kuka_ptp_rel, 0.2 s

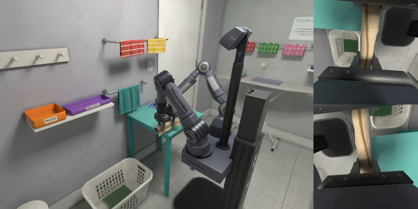R joints -22 44 7 104 -32 47 -35, 414 -20 83, -1 0 -100, 100 -2 -1, 28. L joints -10 38 10 110 -37 45 -44, 417 98 82, 0 0 -100, -100 2 0, 30. Torso joints 442. Base. Camera -351 981 796, 62 -67 -40, -73 -68 1

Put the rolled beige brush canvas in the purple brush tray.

R: PTP_REL {A1 0.13, A2 0.06, A3 0.06, A4 -0.07, A5 -0.02, A6 0.03, A7 -0.27}
R: GRIP(24.4)
L: PTP_REL {A1 0.01, A2 0.04, A3 0.00, A4 -0.05, A5 0.01, A6 0.01, A7 -0.02}
L: GRIP(26.2)
SET_base({forward 1.1, left 7.5, turn_left 0.00})
